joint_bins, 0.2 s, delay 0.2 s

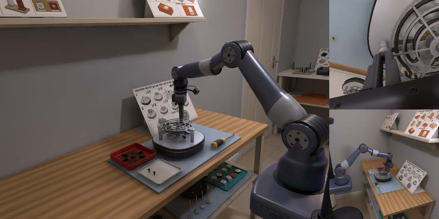R joints 7 53 50 0 77 140, 650 -74 152, 1 0 -100, -54 84 -1, 7. Torso joints 539. Base. Camera -108 803 571, 67 -67 -31, -72 -69 -5

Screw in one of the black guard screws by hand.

128 128 128 128 129 136 1 128 128 128 128
